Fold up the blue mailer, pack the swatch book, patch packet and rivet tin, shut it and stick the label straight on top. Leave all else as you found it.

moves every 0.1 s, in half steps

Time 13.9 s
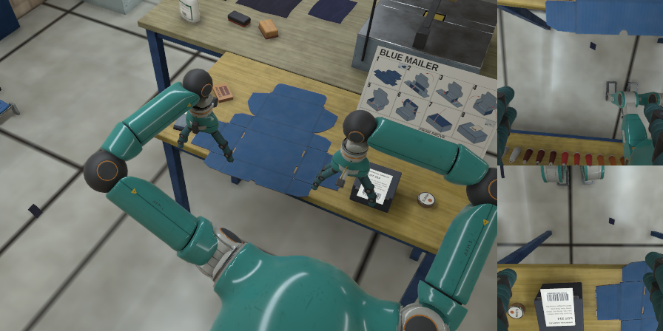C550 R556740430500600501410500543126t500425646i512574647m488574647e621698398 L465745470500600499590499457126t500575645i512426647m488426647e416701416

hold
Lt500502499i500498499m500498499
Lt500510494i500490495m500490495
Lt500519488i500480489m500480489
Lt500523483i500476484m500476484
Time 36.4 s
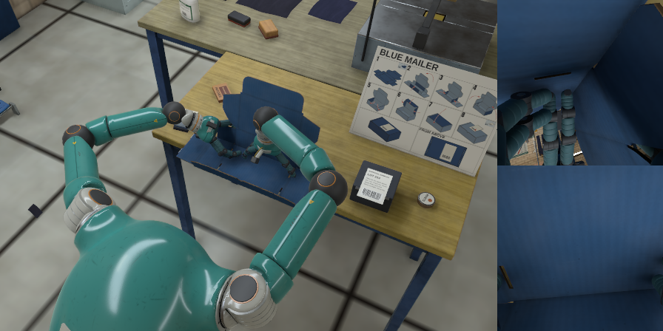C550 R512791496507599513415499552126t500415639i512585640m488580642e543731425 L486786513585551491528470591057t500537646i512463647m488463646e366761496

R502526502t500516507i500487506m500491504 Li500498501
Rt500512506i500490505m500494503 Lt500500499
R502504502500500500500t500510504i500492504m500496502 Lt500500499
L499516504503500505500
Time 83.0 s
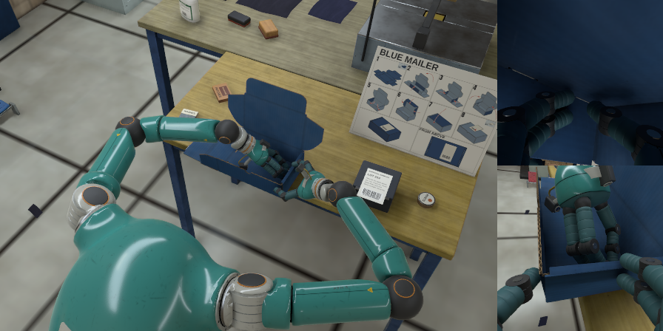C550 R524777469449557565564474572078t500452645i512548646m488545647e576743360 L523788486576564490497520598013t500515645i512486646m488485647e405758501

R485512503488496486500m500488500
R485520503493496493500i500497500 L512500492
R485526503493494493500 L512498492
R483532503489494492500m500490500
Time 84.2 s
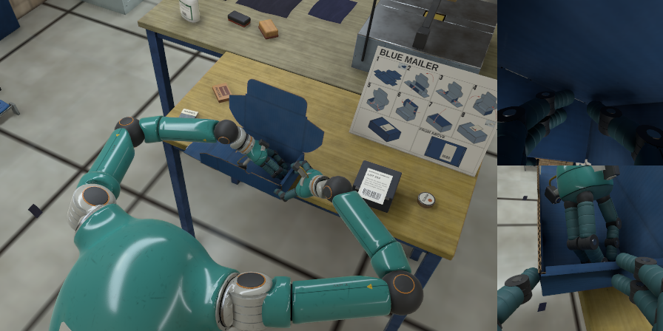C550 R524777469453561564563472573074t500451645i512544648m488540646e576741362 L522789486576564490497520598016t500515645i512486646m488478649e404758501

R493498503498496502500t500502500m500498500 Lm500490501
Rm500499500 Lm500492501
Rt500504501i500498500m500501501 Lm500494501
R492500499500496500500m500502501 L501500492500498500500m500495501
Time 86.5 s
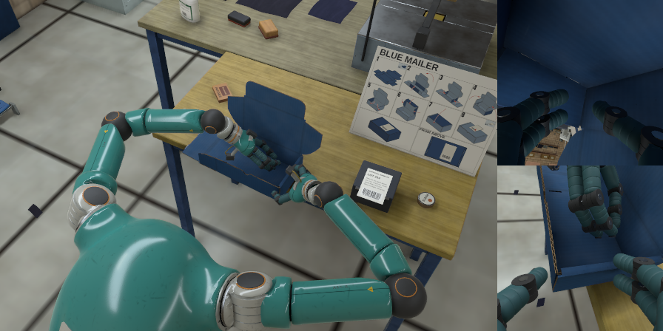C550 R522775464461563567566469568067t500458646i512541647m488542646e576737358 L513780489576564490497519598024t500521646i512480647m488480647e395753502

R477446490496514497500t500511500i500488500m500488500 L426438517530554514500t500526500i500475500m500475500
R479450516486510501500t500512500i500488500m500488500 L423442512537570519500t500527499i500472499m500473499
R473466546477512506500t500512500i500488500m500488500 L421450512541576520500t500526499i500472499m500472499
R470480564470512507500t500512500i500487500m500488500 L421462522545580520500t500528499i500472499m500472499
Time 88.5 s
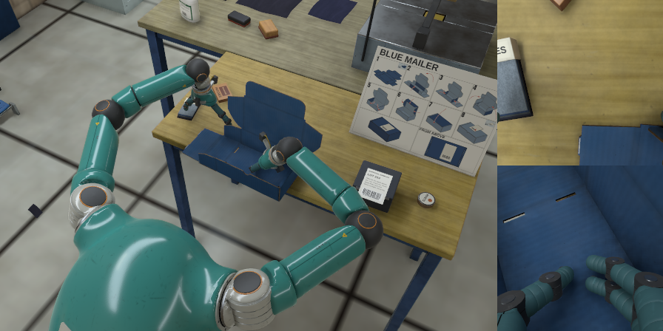C550 R505788493468582548582498557011t500485646i512514646m488513644e564745404 L462786545506598518585505447126t500588637i512413639m488413639e391742503

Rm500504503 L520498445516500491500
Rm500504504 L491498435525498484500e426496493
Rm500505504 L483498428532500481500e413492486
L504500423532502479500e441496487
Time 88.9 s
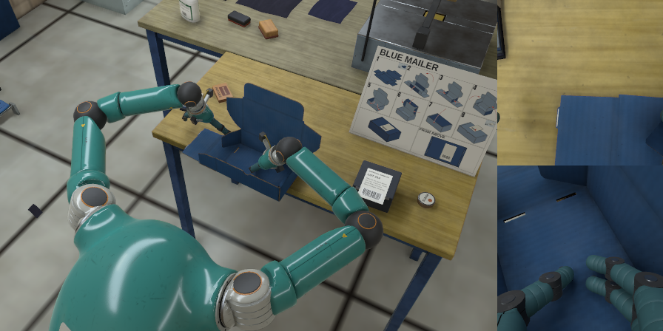C550 R504788493469582548582498557012t500485646i512514646m488513645e564745404 L460786531516591537586506449126t500588637i512413639m488413639e379741501

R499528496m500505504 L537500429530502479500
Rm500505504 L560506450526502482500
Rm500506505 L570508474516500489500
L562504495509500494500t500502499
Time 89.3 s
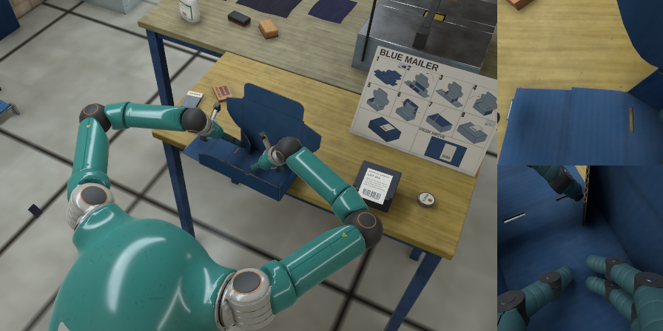C550 R505788493469582548582498557011t500485646i512514646m488513645e563744404 L473786521527581551586504449126t500587638i512413639m488413639e382744501

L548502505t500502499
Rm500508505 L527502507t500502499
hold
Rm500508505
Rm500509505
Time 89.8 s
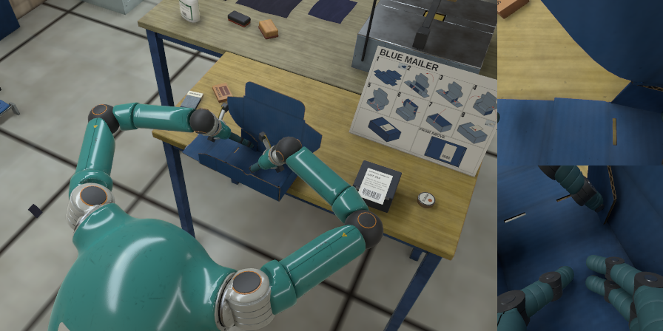C550 R505788493469582548582498557011t500485646i512514646m488513646e563744404 L478786522528581552585504448126t500588637i512413639m488413639e388746502

hold
L487500504
Rm500510504 L469500503498498502500
L452500506495498503500
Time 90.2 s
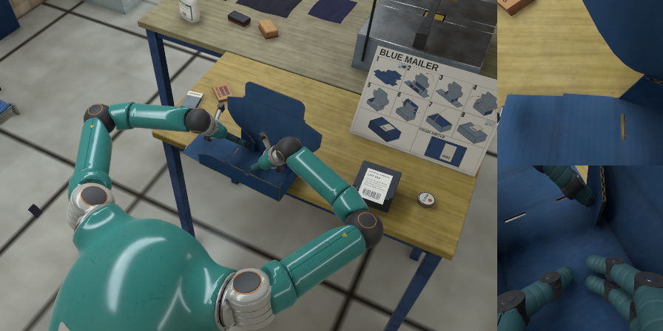C550 R505788493469582548582498557011t500485646i512514646m488513646e563744404 L473786522527581551586504448126t500589637i512413639m488413639e385745502

Rm500511504 L443500512493500505500
L443500522486500508500
Rm500511505 L448500529479500513500t500499501
L436500519472500517500
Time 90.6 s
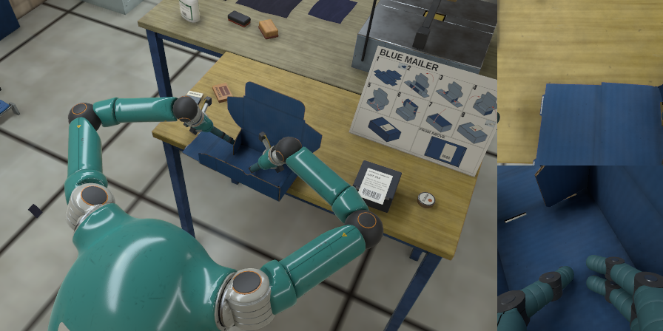C550 R504788493469582548582498557012t500485646i512514646m488513646e563744404 L461786526521589542585504448126t500589637i512413639m488413639e375742500

Rm500511505 L417502497468500521500
L407504483466500522500
Rm500512505 L407504475466500522500
L413504462472500517500
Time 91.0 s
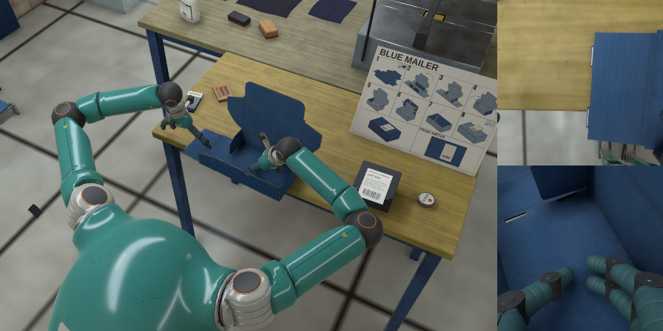C550 R504788493469582548582498557012t500485646i512514646m488513646e563744404 L440786521506598519585505447126t500588638i512413639m488413639e365738497

Rm500512505 L425504444482500511500
L447502432
Rm500513505 L473502426e467476478
L516502436
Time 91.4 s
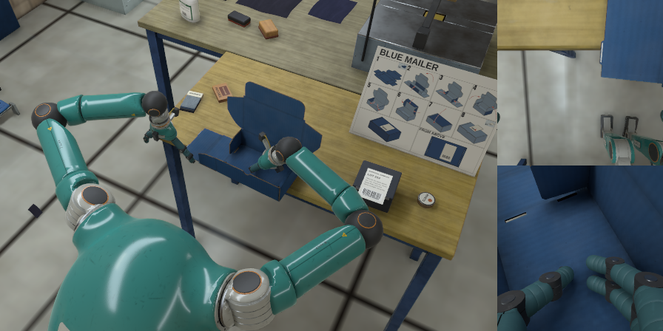C550 R504788493469582548582498557012t500485646i512514646m488514646e563744404 L430786505503599514585505447126t500588638i512413639m488413639e354733491

L555502455
L562504493498500502500
L551502536
L547502555
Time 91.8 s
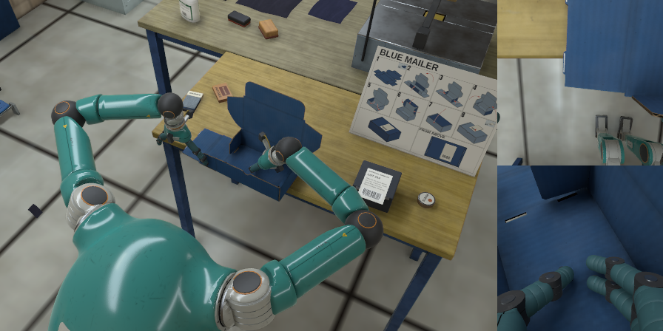C550 R504788493469582548582498557012t500485646i512514646m488514646e563744404 L442787506502599513584505447126t500588638i512413639m488413639e365737496

L553502556498500502500
Rm500513505 L565504534495500503500
L575506503493498505500t500500499
L569506476491498504500t500501499
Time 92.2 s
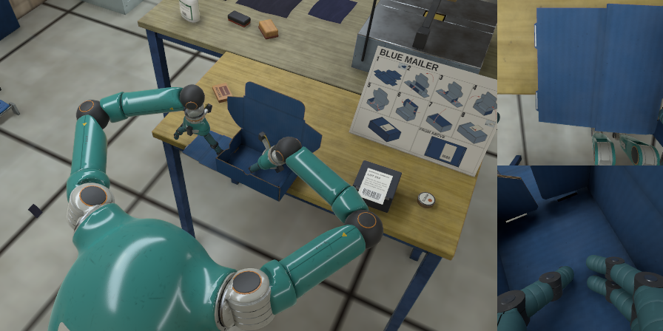C550 R504788493469582547582498557012t500485646i512514646m488514646e563744404 L456787510499600508584505447126t500586638i512413639m488413639e381740501

L554508457491500504500
L536508456493500505500t500503498
Rm500514506 L521504465493500503500e528496501
L510502479496500501500
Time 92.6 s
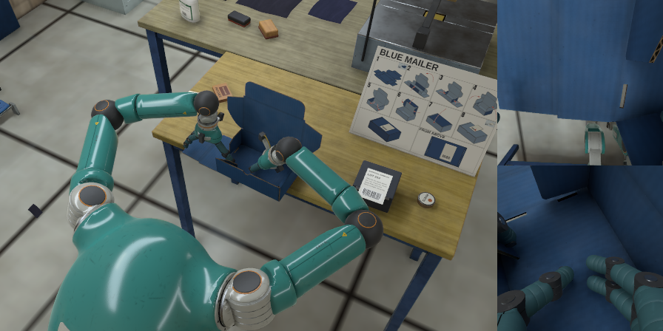C550 R504788493469582547582498557012t500485646i512514646m488514646e563744404 L463788501496600503584505446126t500588637i512413639m488413639e391742502

hold
L500504500
hold
hold
hold
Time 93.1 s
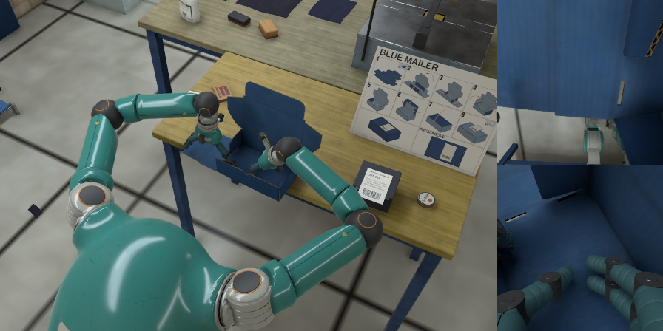C550 R504787493469582548582498557012t500485646i512514646m488514647e563744404 L463788501496600503584505447126t500589637i512413639m488413639e391741502

Rm500515505 L501504504
Lt500500501
hold
Lt500499501
hold
Rm500515505
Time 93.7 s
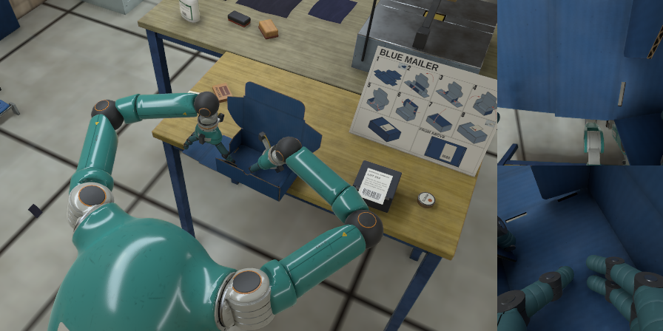C550 R504787493469582548582498557012t500485646i512514646m488514647e563744404 L463788501496600503584505447126t500588637i512413639m488413639e391741502

L501502508t500490506i500507505m500507505
L496496520502502498500t500486508i500512508m500512508
Rm500516505 L489490528507500497500t500487507i500513507m500513507
L478488535509500496500t500490503i500513504m500513504
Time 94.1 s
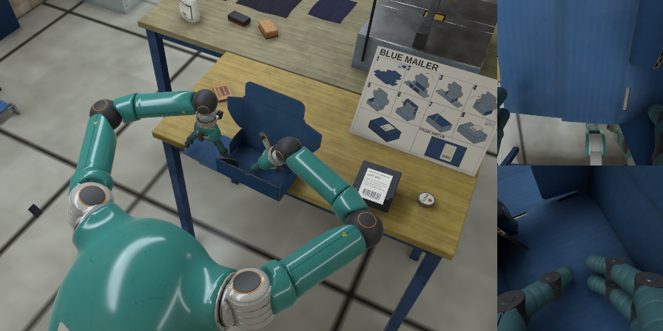C550 R504787493469582548582498557012t500485646i512514646m488514647e563744404 L462787503497600505584505446126t500579643i512420644m488420644e389741502

L467490535507500495500t500494501i500507502m500507502
L456496531505498493500t500496500i500504500m500505500
L446502529500494490500t500504499i500504501m500504501
L425512535490484486500t500507499i500501500m500501500
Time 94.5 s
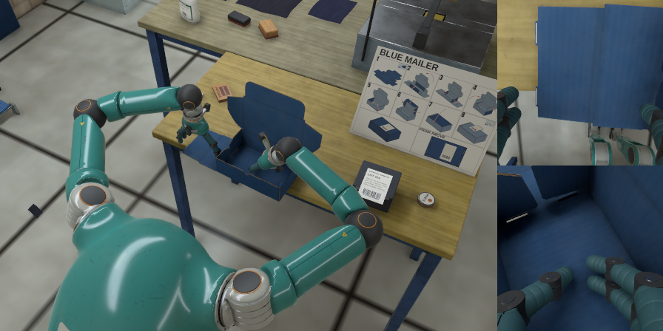C550 R504787493469582547582498557012t500485646i512514646m488514647e563744404 L452786511503600509586502448123t500571645i512431647m488431647e377739500

L409520543481478480500t500499500
L403522543478476478500t500489503i500506501m500506501
L404526538478474474500t500497501i500499500m500499500
L404536525480472466500t500499500i500499500
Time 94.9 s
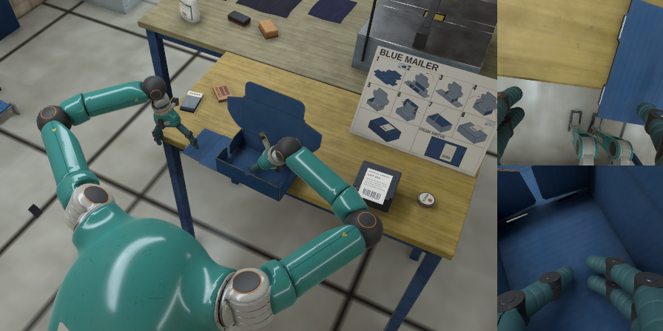C550 R504787493469582547582498557012t500485646i512514646m488515647e563744404 L435789518517599497592483463118t500568646i512434647m488434647e353736490

L413552511483474460500t500502499
Rm500516505 L443576500487480461500
L479588492492486468500
L515578486496492479500
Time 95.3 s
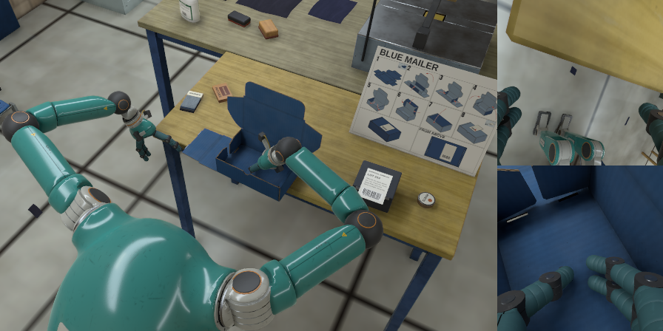C550 R504787493469582548582498557013t500485646i512514646m488515647e563744404 L420802519544589491588455483122t500570646i512432647m488431647e339729478

L538552482500498490500
L542526481
L533508486
L519502493
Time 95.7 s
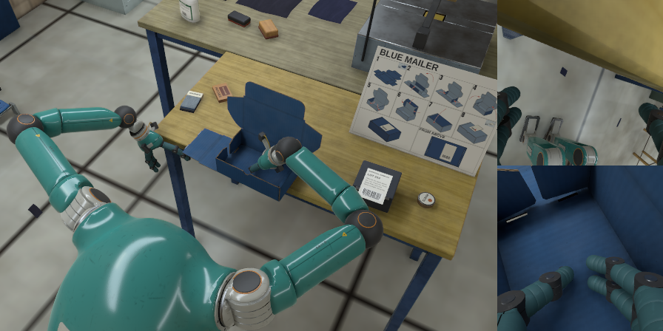C550 R504788493469582547582498557012t500485646i512514646m488515646e563744404 L427811514551586491584448486122t500570646i512432647m488431647e340734480

hold
hold
L508482499498502498500t500498500i500501500m500502500
L519462497499502494500t500489500i500510500m500510500
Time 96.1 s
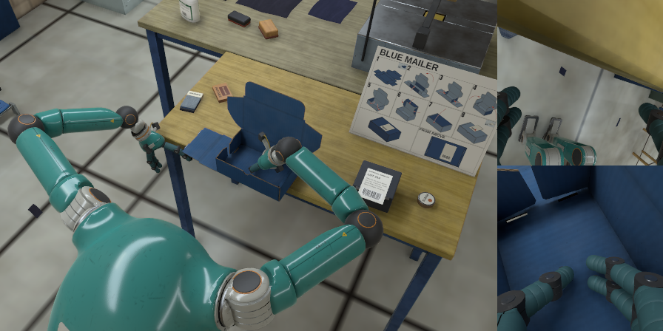C550 R504788493469582547582498557012t500485646i512514646m488515646e563744404 L429810514552585491584448485121t500569646i512432647m488431647e340734481

L525446496498504487500t500488500i500511500m500511500
L529442495495508481500i500510499m500511499
L538440495494510477500t500495499i500510499m500510499
L543440496493514472500t500497500i500511500m500511500e507498505
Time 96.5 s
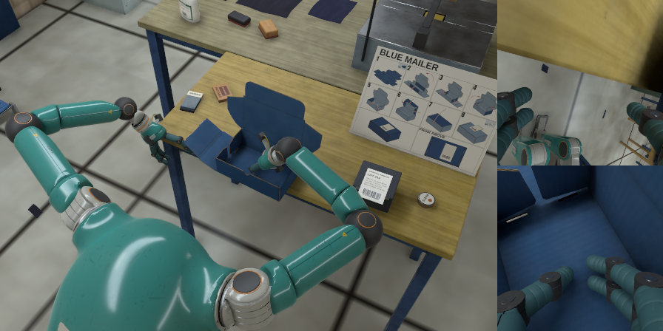C550 R504788493469582547582498557012t500485646i512514646m488515646e563744404 L434799513560579487577439483096t500557646i512444647m488444647e340732480

L552444495492516474500t500496499i500512500m500512500
L557446498492516478500t500494499i500512500m500513500
L563452499493520481500t500492500i500512500m500512500
L569456502493524484500t500492500i500512500m500512500
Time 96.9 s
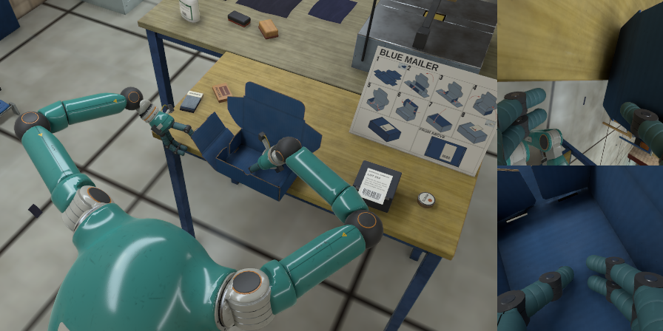C550 R504788493469582547582498557012t500485646i512514646m488515646e563744404 L445786511571566475563425479075t500550645i512458647m488458646e345736485

L575458503492526486500t500492500i500512500m500512500
L574464505494524489500t500493500i500512500m500512500
L576472506496518489500t500491500i500512500m500512500
L576478506496512491500t500488500i500512500m500512500e569520533
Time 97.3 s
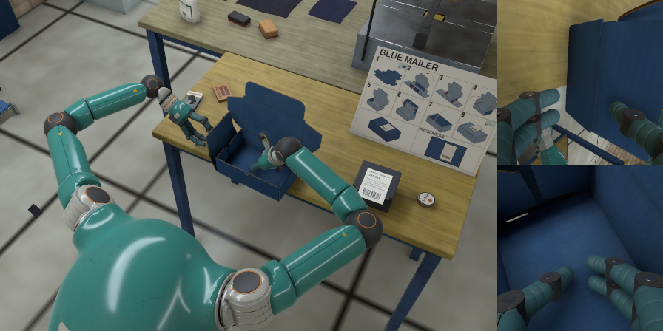C550 R504788493469582547582498557013t500485646i512514646m488515646e563744404 L463776511571557458549418471047t500537645i512473647m488473647e360746494

Rm500515506 L564482503495506493500t500488500i500512500m500512500
L552486503497504495500t500488500i500506500m500505500
L530494503t500488500i500506500m500505500
L512500502t500497500i500502499m500501499
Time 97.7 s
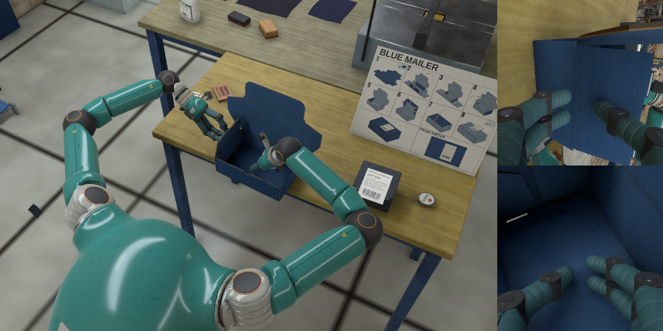C550 R504787493469582547582498557012t500485646i512514646m488514647e563744404 L474772511571553454544415471022t500522645i512483647m488483647e370748498

Lt500496498i500507498m500507498
Lt500489495i500512496m500513496
Lt500482492i500516494m500517494
Lt500484493i500514494m500514494
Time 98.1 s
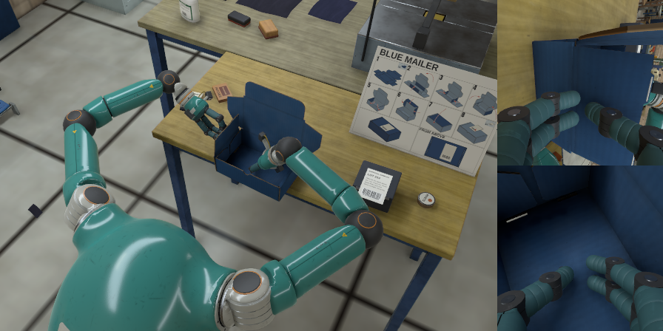C550 R504787493469582547582498557012t500485646i512514646m488514647e563744404 L474772511571553454544415471000t500510641i512495643m488495643e370748498

Rm500516505 Lt500492497i500506497m500506497
Lt500509507i500488505m500488505
L503504505498500500500
L507508505497500495500t500509506
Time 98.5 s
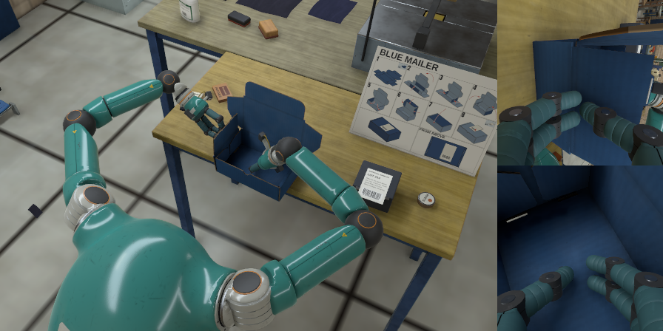C550 R504787493469582547582498557012t500485646i512514646m488515647e563744404 L474772511571553454544415471003t500510643i512490645m488490645e370748498

L513514504495500493500t500507503
L520520504495500493500
L522524502497500495500t500504501
L520528500
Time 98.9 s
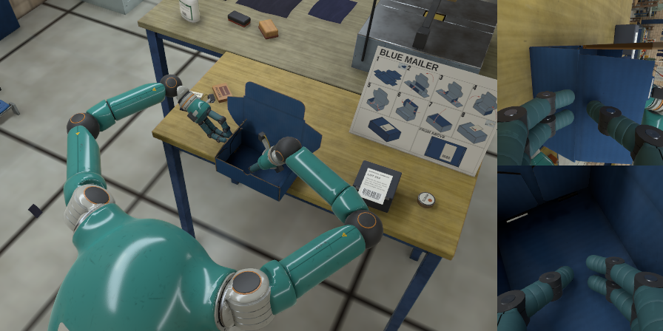C550 R504787493469582547582498557013t500485646i512514646m488515647e563744404 L477775512574548453540412474013t500516646i512486647m488486647e372751499

L517532497
L511534498
L509534497t500498500
Rm500515505 L509534497t500495499i500498501
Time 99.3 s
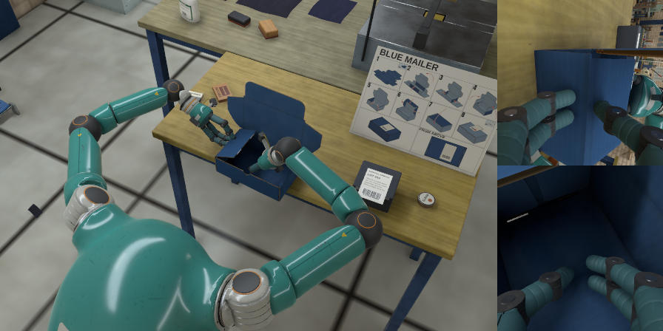C550 R504787493469582547582498557013t500485646i512514646m488515647e563744404 L478779511575547453539412474019t500523647i512487646m488486646e372754499

L509530497498500502500t500493498i500500501m500501500
L509526497t500489496i500502500m500503499
Rm500514505 Lt500487496i500502500m500503499
hold
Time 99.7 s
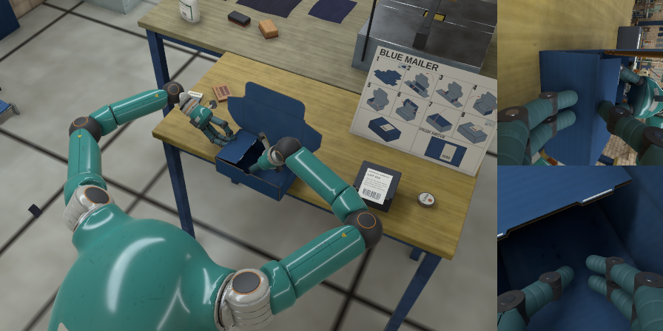C550 R504787493469582547582498557013t500485646i512514646m488515647e563744404 L478780511575546453539411475020t500526647i512489645m488488646e372755499

hold
hold
hold
hold
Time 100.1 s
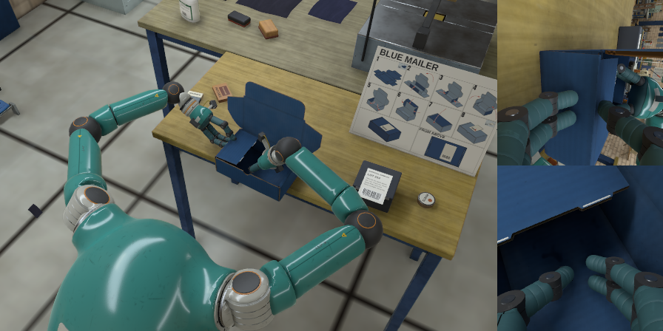C550 R504787493469582548582498557013t500485646i512514646m488515647e563744404 L478780511575546453539411475020t500526647i512490645m488489645e372755499

R505506497m500513504
R507478495
R507440497499500504500
R496406501505500505500m500496499
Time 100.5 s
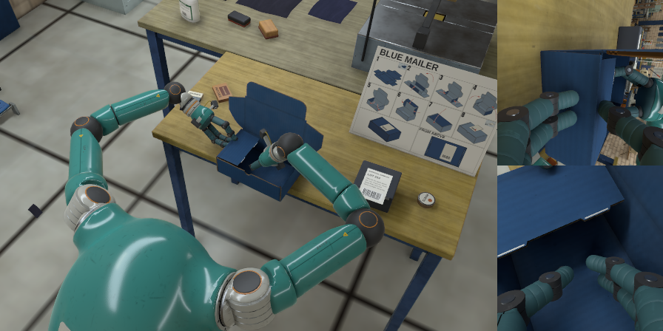C550 R505781492468583546582500557019t500485646i512514646m488527651e564741403 L479781511575546453539411475019t500526647i512490645m488489645e373755499

R477406512511500508500m500489497e493460507
R460424529512500510500m500489496
R449470544509500508500m500493497
R449518546
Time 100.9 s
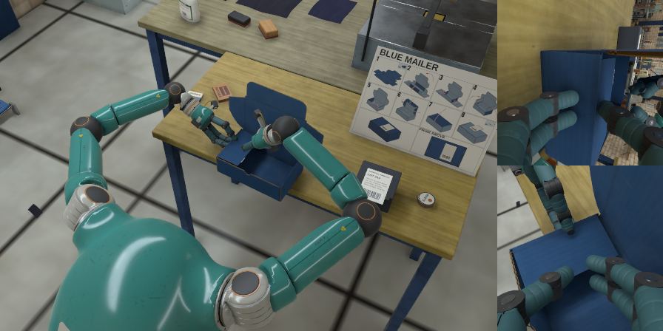C550 R497766497463577552582500557013t500485646i512514646m488516647e560736408 L479781511575546453539411475019t500526647i512490645m488489645e373755499

R468550529m500498500 L501506496
R490566510m500499500 L501496496
R496568501 L503486496
R491566503e500528502 L501480496
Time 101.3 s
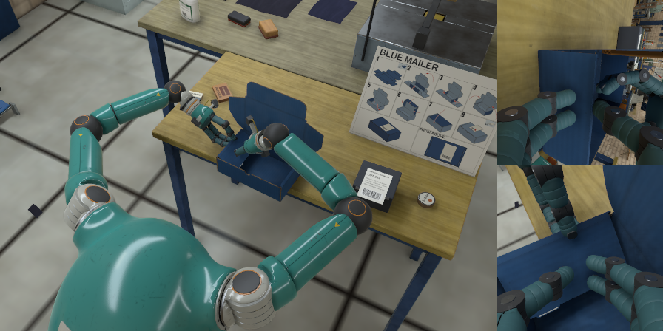C550 R493778501463577553582500557012t500485645i512514646m488514647e558743412 L479779511574547453540412475014t500519646i512487646m488488646e373754499

R491556504 L500486498
R491544504t500498501 Lt500496499
R486520508t500497501 Lt500497499m500502499
R480504511 Lt500503501i500498500m500497501
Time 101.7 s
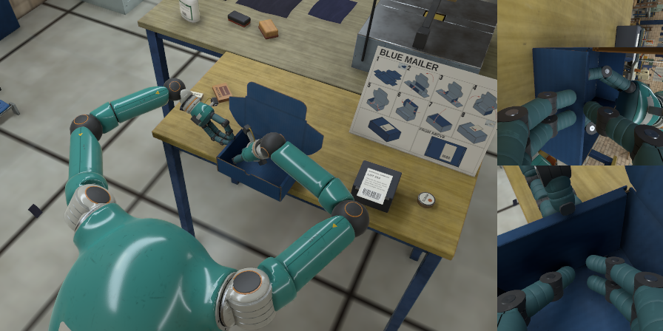C550 R490787502463577552582500557010t500487645i512514646m488514647e557746413 L479777511574547453540412475006t500512644i512488646m488489645e373753499

R475494516t500496501 L505500497t500504502i500497501m500496502
R475492516t500494502 L507500493m500496502
R500500500500500500500t500492503 L500500500500500500500m500497502
Rt500491504 Li500499500
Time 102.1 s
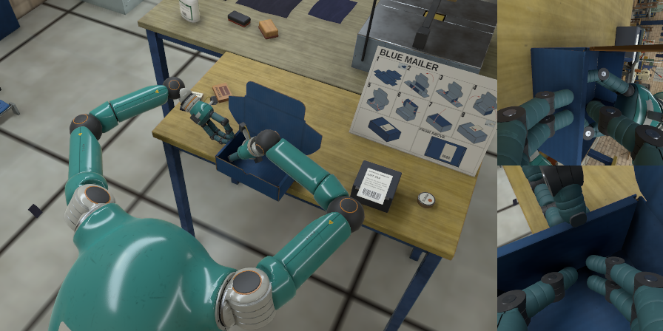C550 R488786504464577552582500557010t500487644i512514646m488514647e555746415 L479777512574548453540412474013t500515646i512485647m488485646e372753499

Rt500493503
Rt500495502 Li500501500m500499501
Rt500496501 Li500501500
Rt500497501 Lm500500501
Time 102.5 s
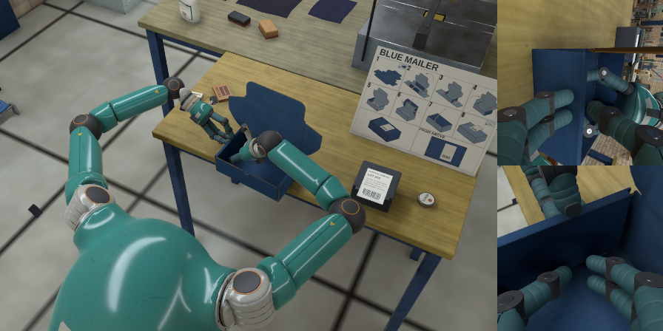C550 R489787503464578552582500557014t500483646i512514646m488514647e555746415 L479777512574548453540412474013t500516646i512485647m488485647e372753499

hold
R494498509502502500500 L505504497
R486492520t500498501 L510506490
R479488525504502503500 L513506486
